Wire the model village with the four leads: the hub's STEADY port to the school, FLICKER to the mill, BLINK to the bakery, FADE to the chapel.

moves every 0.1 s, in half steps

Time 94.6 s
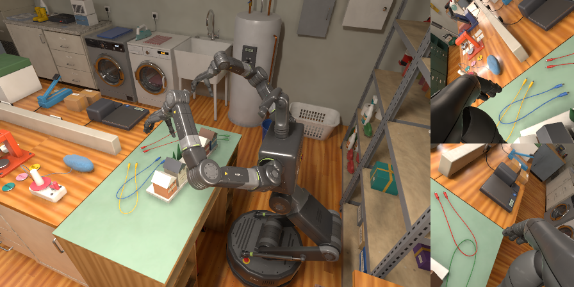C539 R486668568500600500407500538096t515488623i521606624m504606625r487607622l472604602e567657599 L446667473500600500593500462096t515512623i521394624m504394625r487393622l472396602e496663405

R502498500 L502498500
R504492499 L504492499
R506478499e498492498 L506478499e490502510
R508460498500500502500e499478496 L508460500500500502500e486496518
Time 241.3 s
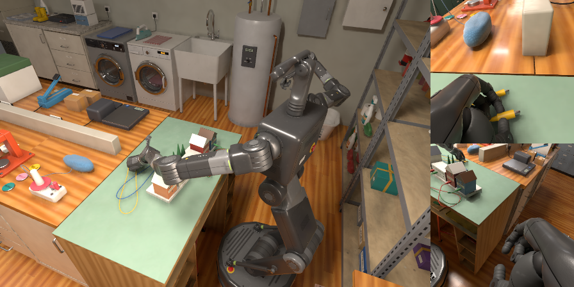C539 R617682607494591460401500515008t518530606i518564608m506543574r490540566l478539560e671662557 L399747502496589546600500510001t518465606i519444607m506455563r490457556l478458550e464673420

L500470498
L500480498
hold
hold
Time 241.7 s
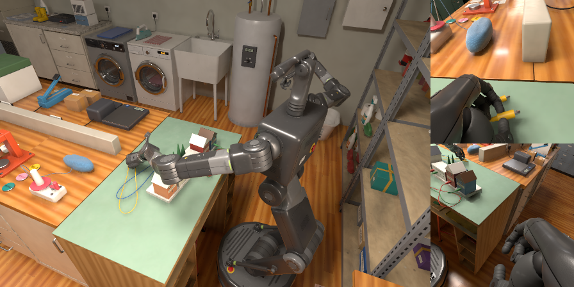C539 R617682607494591460401500515008t518530606i518564608m506543574r490540566l478539560e671662557 L399742502495588546600500510001t518465606i519444608m506455563r490457556l478458550e463671419

hold
L499490496502500500500t500493497i501507496r500500501l500500501
L501476494504500501500t501491496i502509495
L500456490506498501500t501490495i502510495e492474475
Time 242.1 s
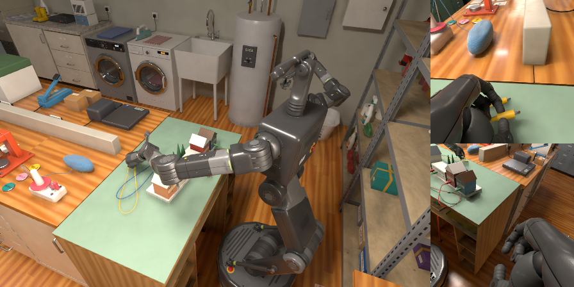C539 R617682607494591460401500515008t518530606i518564608m506543574r490540566l478539560e671662557 L399739502495588548600500510001t518465606i520444607m506455563r490457556l478458551e463670417

L501440487506496501500r500500499
L499422486508496500500t501489495
L500412484510496500500
L500408482510494500500
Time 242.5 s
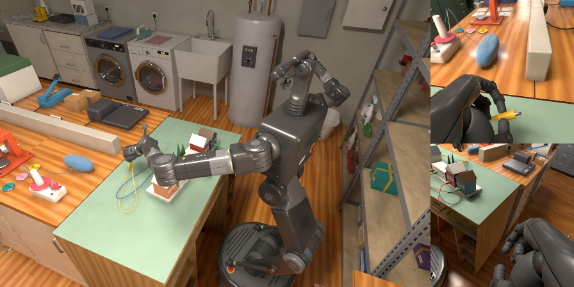C539 R617682607494591460401500515008t518530606i518564608m506543574r490540566l478539560e671662557 L399726499494585552599500513001t518466607i522445608m506455563r490457556l478458551e462663410

L500408484510494500500
L500408484511496502500t502487493i499512493
L500408482513496501500i499511493l501500499
L501406475515494501500t502489494i499510494
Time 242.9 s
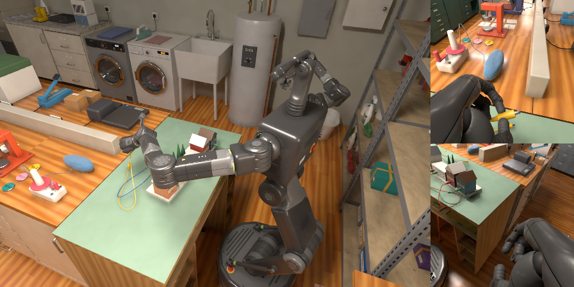C539 R618682607494591460401500515008t518530606i518564608m506543574r490540566l478539560e671662557 L399707496491581558599500517000t518465607i520445608m506455563r490457556l478458551e462657402

L499404469516494500500
L500402463519494502500
L500400457521492503500i502509495
L502396452524492505500
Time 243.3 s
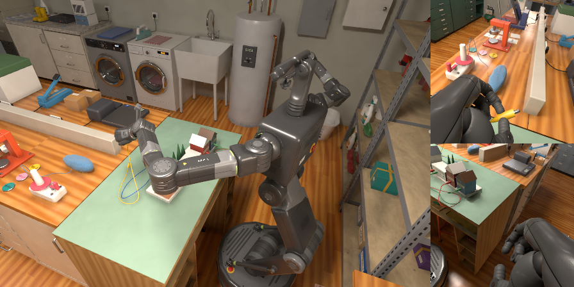C539 R617682607494591460401500515008t518530606i518564608m506543574r490540566l478539560e671662557 L399684489485571569597499522000t518465606i519445608m506455563r490457555l478458550e464652391

L502400452524492505500e518474445
L501398451524492505500
L502398452524492505500
L502396452526492504500
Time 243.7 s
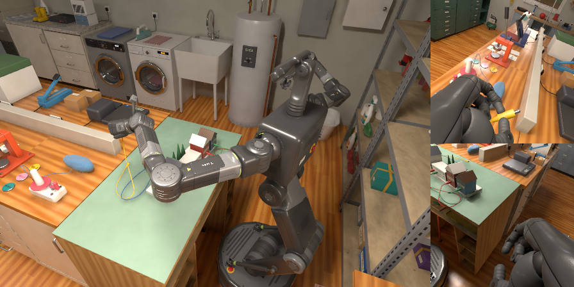C539 R618681606494591460401500515008t518530606i518564608m506543574r490540566l478539560e671662557 L399663480478558579596498528000t518465606i519445608m506455563r490457555l478458550e468647380

L500400453526494504500
L500400453524494505500
L500400453524492505500
L500398455524492505500
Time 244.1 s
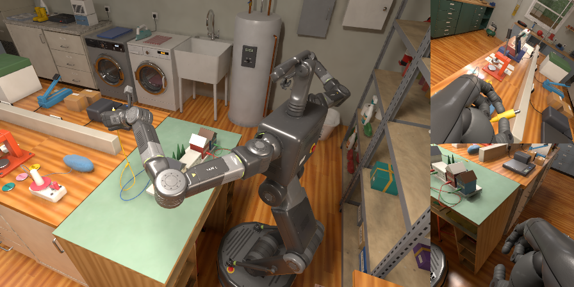C539 R618681606494592460401500515008t518530606i518564608m506543574r490540566l478539560e671662557 L399642471472543586595496532000t518465606i519445608m506455563r490457555l478458550e472645373

L500396455524494505500
L501398459522496507500
L501398459522496507500
L499398459522496507500
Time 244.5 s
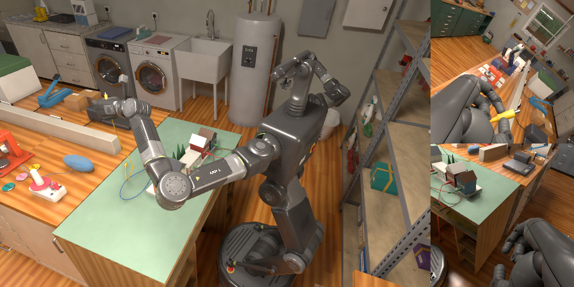C539 R618681606494592460401500515008t518530606i518564608m506543574r490540566l478539560e671662557 L399620462468527591594495535000t518465606i519445608m506455563r490457555l478458550e475643369

L499396459522494507500e508480492
L499396459522494507500e505484495
L501396459522496507500e502484500
L499398459522496507500
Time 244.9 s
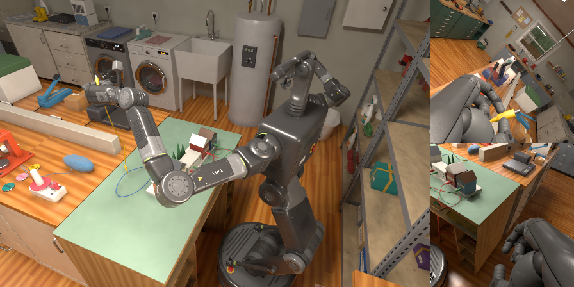C539 R618681606494592460401500515008t518530606i518564608m506543574r490540566l478539560e671662557 L399599454464512592593494537000t518465606i519445608m506455563r490457555l478458550e476640368

L497400462523496509500
L498408466520496508500
L500420471518496506500
L499442480513496503500
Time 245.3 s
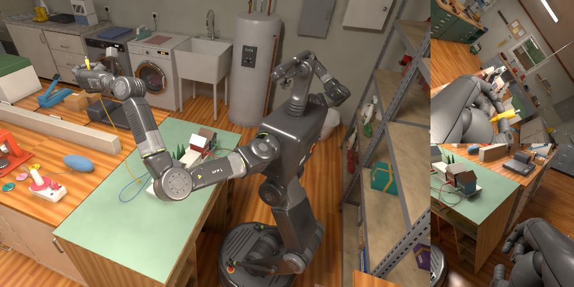C539 R618681606494592460401500515008t518530606i518564608m506543574r490540566l478539560e671662557 L399580447461497592592493539000t518465606i519445608m506455563r490457555l478458550e475637369

L499464486509498502500
L498482492
hold
hold
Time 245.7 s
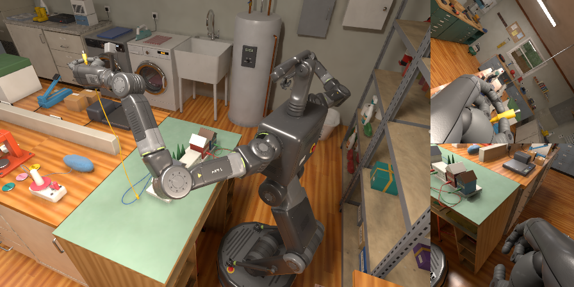C539 R618681606494592460401500515008t518530606i518564608m506543574r490540566l478539560e671662557 L399577446461495592592493539000t518465606i519445608m506455563r490457555l478458550e474636370

hold
hold
hold
L496500501
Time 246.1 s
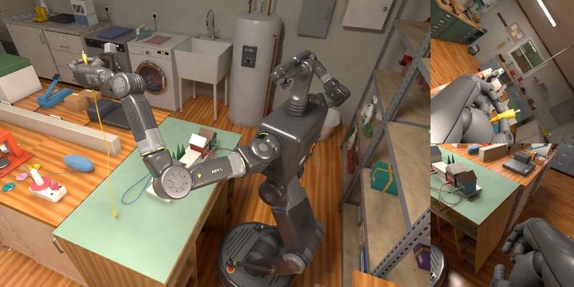C539 R618681606494592460401500515008t518530606i518564608m506543574r490540566l478539560e671662557 L399577446461495592592493539000t518465606i519445608m506455563r490457555l478458550e474636370

hold
L497500503
hold
L498500500
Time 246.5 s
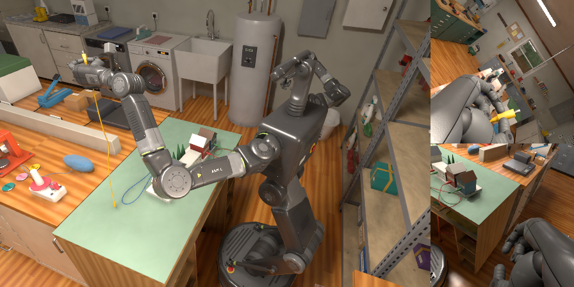C539 R618681606494592460401500515008t518530606i518564608m506543574r490540566l478539560e671662557 L399577446461495592592493539000t518465606i519445608m506455563r490457555l478458550e474636371

hold
hold
hold
hold
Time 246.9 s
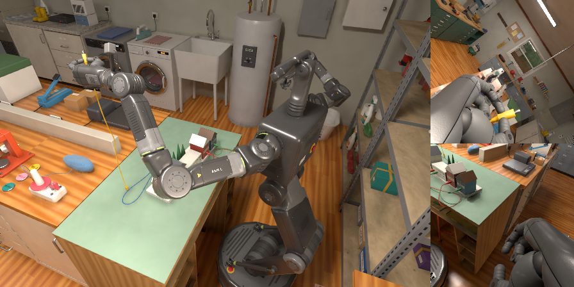C539 R618681606494592460401500515008t518530606i518564608m506543574r490540566l478539560e671662557 L399577446461495592592493539000t518465606i519445608m506455563r490457555l478458550e474636371

hold
hold
hold
hold
